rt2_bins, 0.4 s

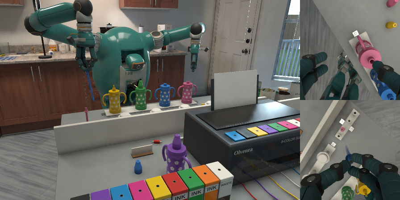R 415 -384 312, 0 -2 -100, -90 -43 1, 0, tips 0 -7 144, 12 10 147, -12 3 144. L 349 313 222, 1 0 -100, 69 -73 1, 75, tips 0 47 145, 12 -46 147, -12 -45 147. Base. Camera 1288 -659 491, -78 53 -35, 56 83 0

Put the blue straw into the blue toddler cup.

0 116 201 130 126 130 128 255 128 128 128 128 128 128 128 128 128 128 128 128 128 128 128 102 128 128 128 128 128 128 128 128 128 128 128 128
